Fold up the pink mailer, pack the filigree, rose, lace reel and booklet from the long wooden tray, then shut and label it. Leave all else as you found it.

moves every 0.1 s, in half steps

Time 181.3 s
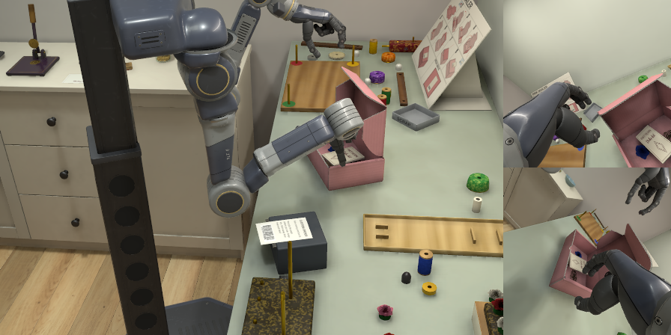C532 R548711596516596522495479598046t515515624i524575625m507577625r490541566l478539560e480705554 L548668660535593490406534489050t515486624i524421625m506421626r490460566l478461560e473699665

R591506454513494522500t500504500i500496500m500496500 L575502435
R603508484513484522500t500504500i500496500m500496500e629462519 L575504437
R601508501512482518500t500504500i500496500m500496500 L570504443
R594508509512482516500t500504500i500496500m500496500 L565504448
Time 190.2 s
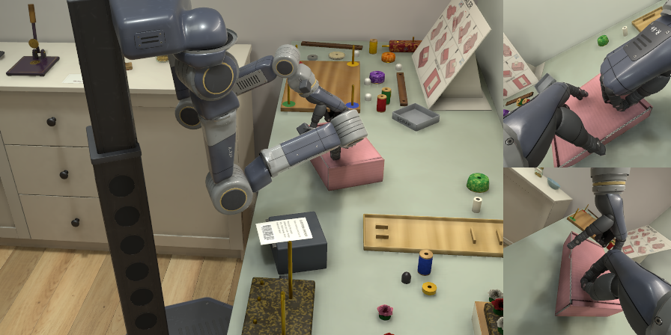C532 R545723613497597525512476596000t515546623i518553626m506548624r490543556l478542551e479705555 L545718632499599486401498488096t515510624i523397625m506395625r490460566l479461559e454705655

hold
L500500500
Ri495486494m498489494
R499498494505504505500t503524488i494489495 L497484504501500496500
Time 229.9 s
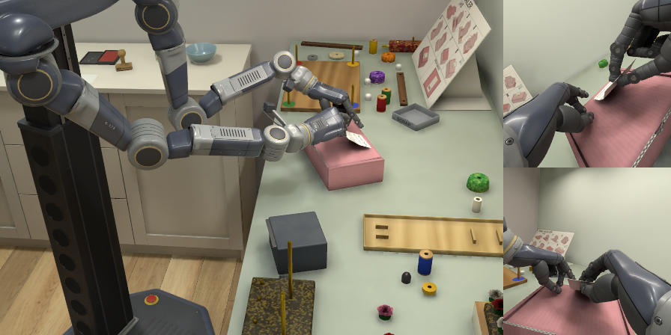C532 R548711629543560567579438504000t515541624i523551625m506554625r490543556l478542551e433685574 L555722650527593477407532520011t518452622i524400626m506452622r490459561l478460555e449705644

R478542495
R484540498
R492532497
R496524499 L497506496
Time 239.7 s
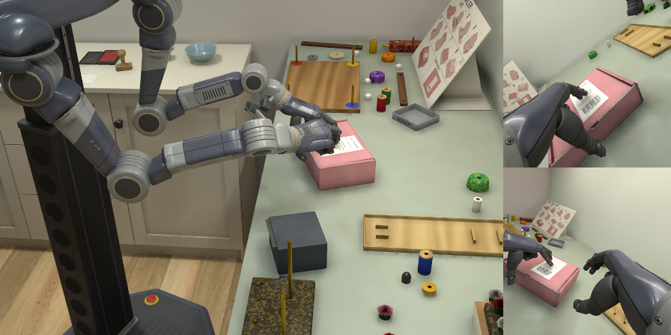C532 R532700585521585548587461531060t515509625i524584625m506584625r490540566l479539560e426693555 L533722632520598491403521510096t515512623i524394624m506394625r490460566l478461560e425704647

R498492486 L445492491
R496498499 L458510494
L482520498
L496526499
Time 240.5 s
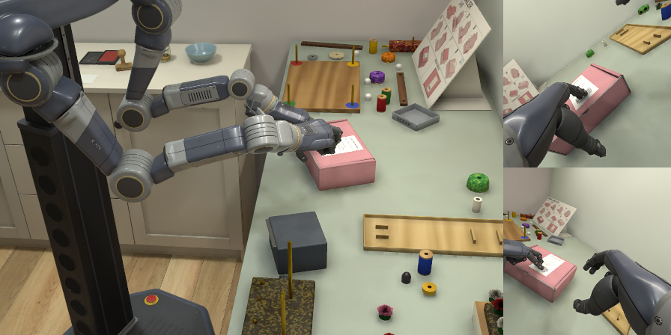C532 R531699583520586547587462532060t515509625i524584625m506584625r490540566l479539560e428693554 L526726631522597491403522510096t515512623i524394624m506393624r490460566l478461560e415702650

Lm500501501
L498506500
Lm501501502
L498490500
L496460501
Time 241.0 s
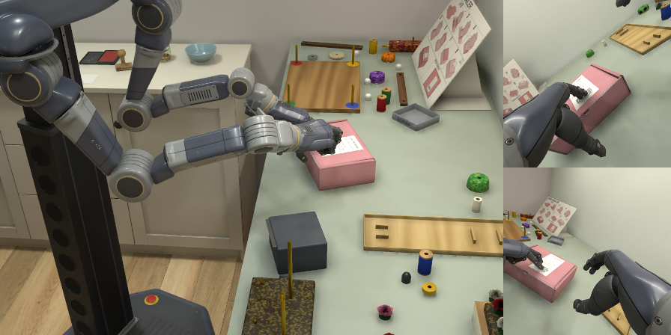C532 R532699583520586547587462532060t515509625i524584625m506584625r490540566l479539560e428693554 L525724631521597491403522510096t515512623i524394624m507394626r490460566l478461560e415702650

L494430517m500501500
L484416542
L477422566m499500499
L473438583
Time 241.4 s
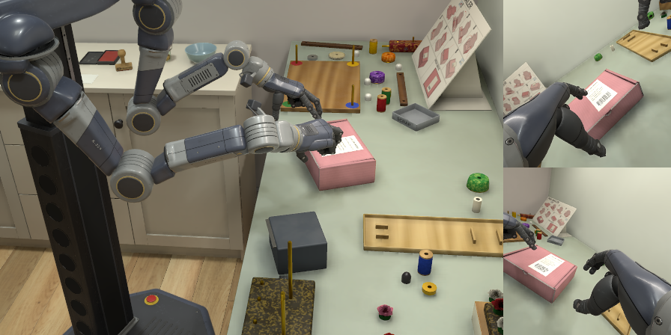C532 R532699583520586547587462532060t515509625i524584625m506584625r490540566l479539560e428693554 L522708641520597491403521510096t515512623i524394624m506394626r490460566l478461560e420703647

L471450593
L473454595
L473454595
L471452595
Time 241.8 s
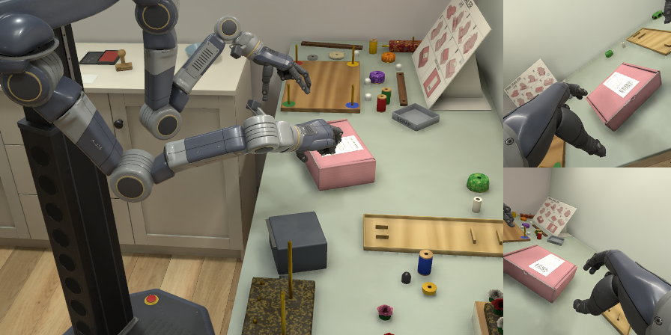C532 R532699584520586547587462532060t515509625i524584625m506584625r490540566l479539560e428693554 L517698662521597491403521510096t515512623i524394624m506394625r490460566l478461560e431705642

L476464571
L488484533
L495496507
hold
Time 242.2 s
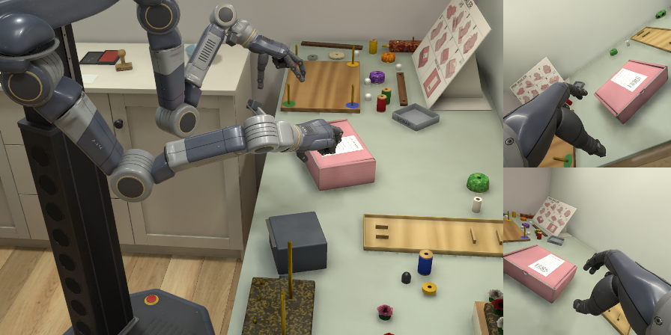C532 R532699584520586547587462532060t515509625i524584625m506584625r490540566l479539560e428693554 L514694669520598491403521510096t515512623i524394624m506394625r490460566l478461560e443705643

hold
hold
hold
R496498501 L500500498
hold
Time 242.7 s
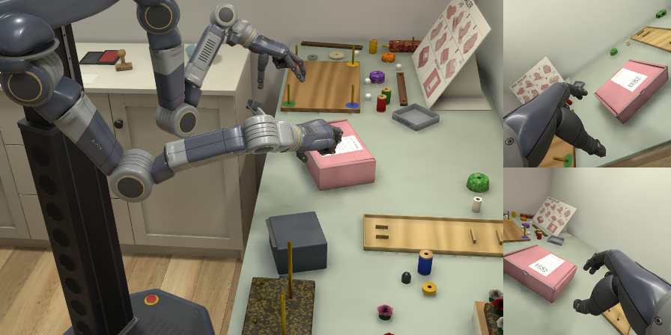C532 R532699584520586547587462532060t515509625i524584625m506584625r490540566l479539560e427693554 L515694669520598491403521510096t515512623i524394624m506394625r490460566l478461560e443705643

hold
hold
hold
hold
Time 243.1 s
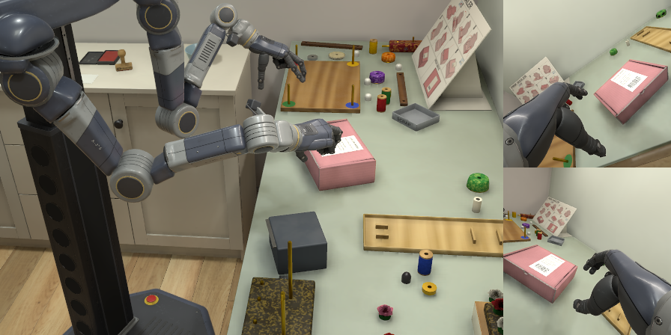C532 R531699584520586547587462532060t515509625i524584625m506584625r490540566l479539560e427693554 L515694669520598491403521510096t515512623i524394624m506394625r490460566l478461560e443705643

hold
hold
hold
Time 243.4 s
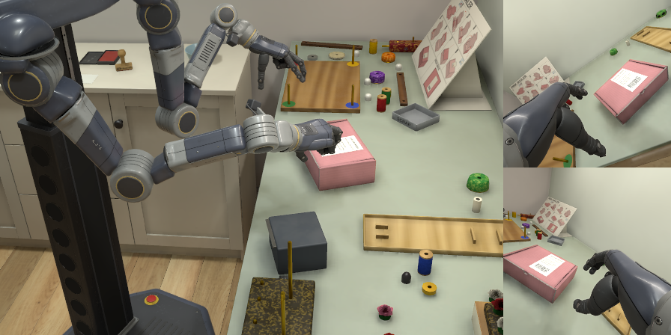C532 R531699584520586547587462532060t515509625i524584625m506584625r490540566l479539560e427693554 L515694669520598491403521510096t515512623i524394624m506394625r490460566l478461560e443705643

hold
hold
hold
hold
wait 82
done
